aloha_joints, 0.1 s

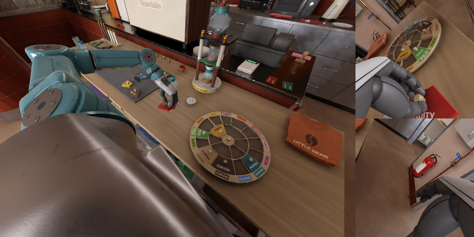R joints -6 49 49 139 56 -108 28, 328 -459 203, 0 0 -100, 94 -34 0, 96, tips 15 -12 123, 21 106 124, 4 106 125. L joints 117 99 -122 106 119 -61 -70, 350 431 93, 0 0 -100, -41 91 0, 7, tips 15 -35 124, 24 -57 125, 7 -57 125. Torso joints 312. Base. Head 52 52. Camera 113 59 521, 39 49 -78, 78 -62 0
[2.034, 1.727, -2.137, 1.844, 2.072, -1.069, -1.225, 0.07, 0.015, -0.035, 0.124, 0.024, -0.057, 0.125, 0.007, -0.057, 0.125, -0.098, 0.857, 0.860, 2.432, 0.975, -1.892, 0.484, 1.00, 0.015, -0.012, 0.123, 0.021, 0.106, 0.124, 0.004, 0.106, 0.125, 0.312, 0.000, 0.000, 0.000, 0.902, 0.901]

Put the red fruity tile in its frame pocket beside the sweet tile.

[1.982, 1.496, -2.153, 1.836, 2.171, -1.039, -1.338, 0.00, 0.016, -0.041, 0.122, 0.023, -0.053, 0.124, 0.007, -0.054, 0.124, -0.100, 0.855, 0.857, 2.431, 0.971, -1.888, 0.482, 1.00, 0.015, -0.012, 0.123, 0.021, 0.106, 0.124, 0.004, 0.106, 0.125, 0.313, 0.000, 0.000, 0.000, 0.902, 0.901]
